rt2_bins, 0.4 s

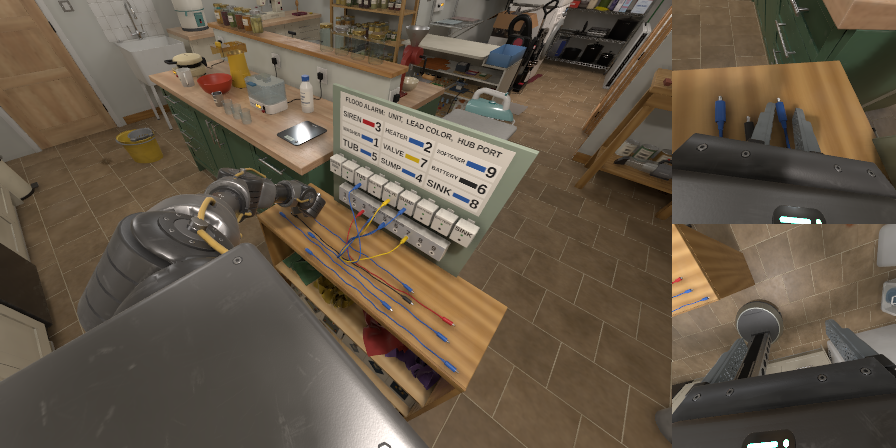R 392 -383 442, 0 0 -100, 0 -100 0, 110. L 516 736 25, 23 73 -64, 95 -30 0, 26. Base. Head 48 47. Camera 105 59 745, 46 51 -73, 74 -67 0

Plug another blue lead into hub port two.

0 128 128 128 128 128 128 0 128 132 121 128 128 128 195 128 128 128 128 128
